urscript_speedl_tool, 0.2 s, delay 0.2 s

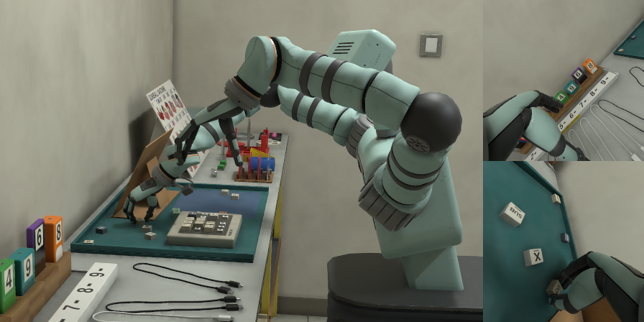R -240 592 1963, -11 94 32, -95 0 -33, 18, tips 13 23 105, 17 54 105, 3 54 106. L -45 299 1354, 0 100 0, 100 0 -8, 81, tips 13 10 103, 18 -89 104, 3 -90 105. Base. Camera 616, 1 22 98, 100 -3 0

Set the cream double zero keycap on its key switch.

speedl(in_tool([-0.036, -0.004, -0.116, 0.03, -0.01, 0.07]), a=5) # right
rq_move(250) # right
set_thumb([0.000, 0.000, 0.000]) # right
set_index([0.000, -0.008, -0.001]) # right
set_middle([0.000, -0.010, -0.002]) # right
speedl(in_tool([0.000, 0.000, 0.000, 0.00, 0.00, 0.00]), a=5) # left
rq_move(0) # left
set_thumb([0.000, 0.000, 0.000]) # left
set_index([0.000, 0.000, 0.000]) # left
set_middle([0.000, 0.000, 0.000]) # left
set_base([0.000, 0.000, 0.00])
